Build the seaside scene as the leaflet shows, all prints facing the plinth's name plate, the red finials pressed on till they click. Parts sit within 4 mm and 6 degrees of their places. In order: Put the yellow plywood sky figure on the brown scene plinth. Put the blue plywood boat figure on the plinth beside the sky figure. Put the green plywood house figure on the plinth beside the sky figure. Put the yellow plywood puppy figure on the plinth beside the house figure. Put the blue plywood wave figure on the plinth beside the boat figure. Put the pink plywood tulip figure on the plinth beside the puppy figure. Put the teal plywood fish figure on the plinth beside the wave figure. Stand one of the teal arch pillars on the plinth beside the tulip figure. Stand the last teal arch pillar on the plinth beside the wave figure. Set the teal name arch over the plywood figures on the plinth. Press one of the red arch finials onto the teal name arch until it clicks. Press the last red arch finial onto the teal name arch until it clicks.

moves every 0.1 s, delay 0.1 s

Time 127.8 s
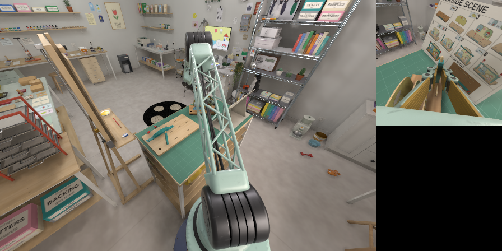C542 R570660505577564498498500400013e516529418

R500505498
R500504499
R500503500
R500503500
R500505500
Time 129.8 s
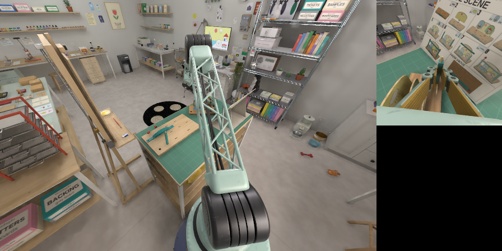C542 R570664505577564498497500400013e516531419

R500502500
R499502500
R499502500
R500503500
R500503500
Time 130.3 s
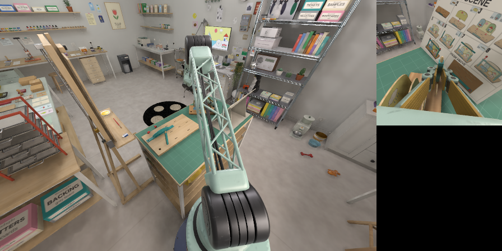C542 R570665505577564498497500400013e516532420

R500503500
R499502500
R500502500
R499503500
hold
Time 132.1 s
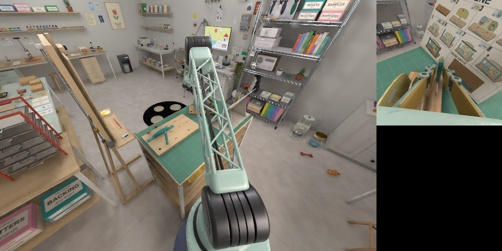C542 R570666505577564498497500400026e516532420

R499501500
R499500500
R498499500
R495493500
R490485500
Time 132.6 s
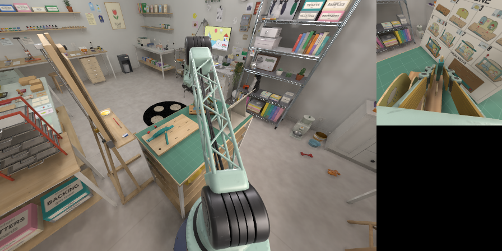C542 R569666505577564498497500400026e515532420

R487472500
R488458500
R487450497
R483449491500499500500
R476461481499497500500
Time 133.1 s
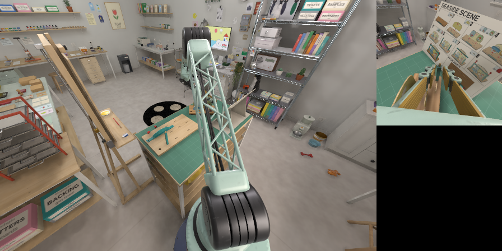C542 R563648504576564499498500400026e512518412

R468477470499494500500
R462492462499493499500
R459499458499493499500
R459501459499493500503
R460502459499493501500
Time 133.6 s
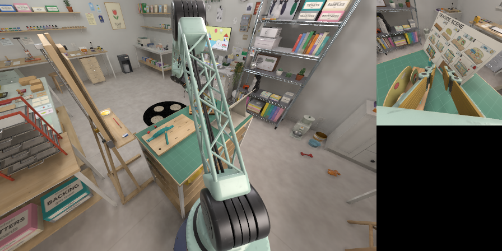C542 R547639489577564508510501400026e503503400

R460502458498493501500
R460503458498493501500
R460503459498493501500
R460503458498493501500
R459502458498493501500
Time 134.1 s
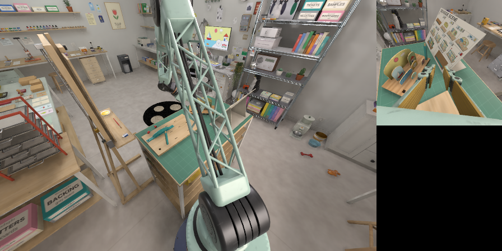C542 R525640466574563522527501404029e487489383

R460503458498493501500
R460502459499493501503
R460503459498493500500
R459502459498493500500
R459503459498493501500
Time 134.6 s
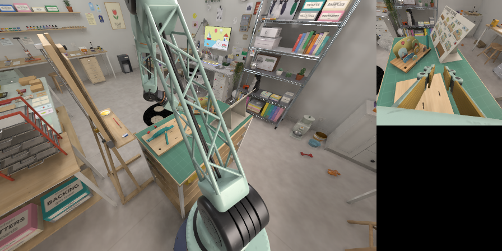C542 R504641444570563533542501409032e472483368

R460503458498493501500
R460503459498492501500
R459503459498492500500
R460503458499493500500
R459503459499493501503
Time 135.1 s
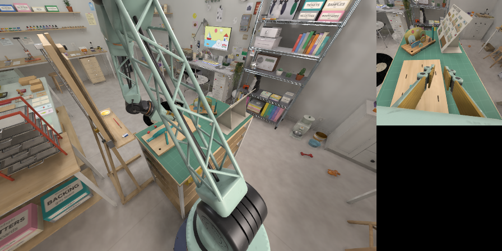C542 R483642423564563544556501417032e458479352

R460503459498493501500
R460503459498492500500
R459504460498492500500
R466512465498494501500
R477527477499496501500
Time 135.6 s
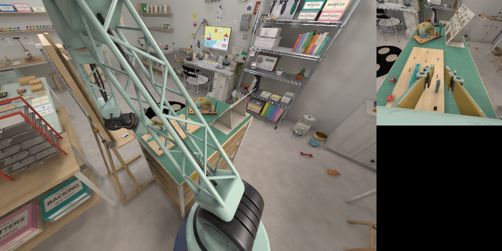C542 R463643401557563553568500426035e444478334

R489536491499498501500
R497533499
R502522501498500501500
R503514503
R502507502
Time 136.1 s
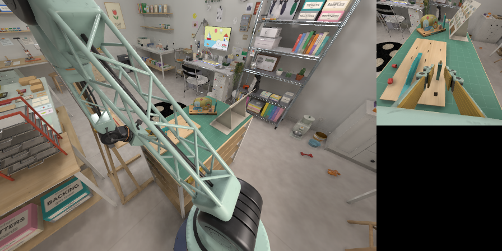C542 R459657398556563554570500428035e434489338

R501503501
hold
R500501500
hold
hold
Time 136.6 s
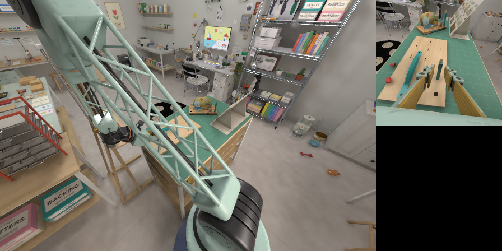C542 R460658398555564554570500428035e434489339

R504506503500499500500
R507512505
R509516508500498500500
R509515508500499500489
R508512506
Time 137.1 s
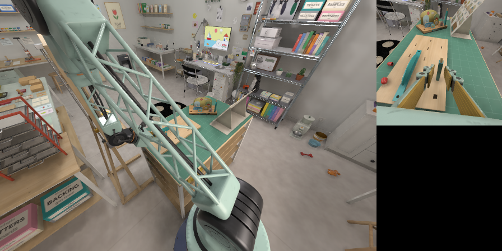C542 R463664401554564554571500429035e433493344

R505509504
R502505502
hold
hold
R500499500500500500476
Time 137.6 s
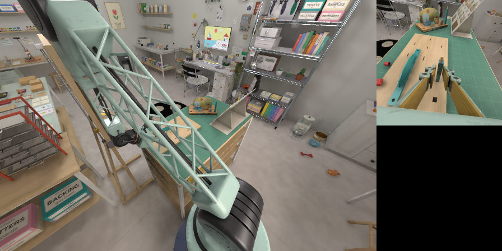C542 R465667402554564554571500429024e432496346

R500500500
hold
hold
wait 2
R500490500
R501479502500499500500
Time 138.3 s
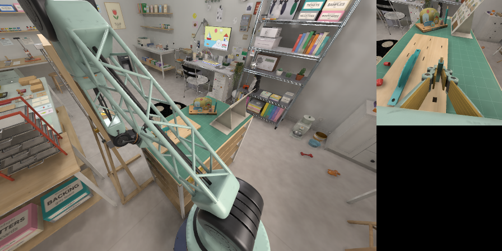C542 R465666402554564554571500429013e432496346

R506474513500497500500
R513478527500495500500
R519488541500492500500
R522494548501490500500
R524499552502488500500
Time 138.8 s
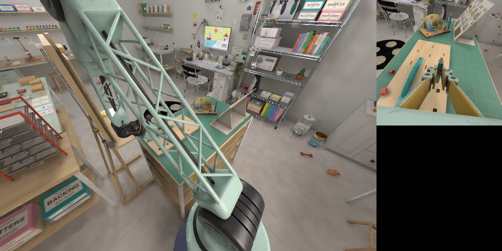C542 R470656415549565558576499435013e448486352

R525499552502488500500
R524499551502487500500
R523499552501487500500
R524499552502487501500
R524498553502488501500
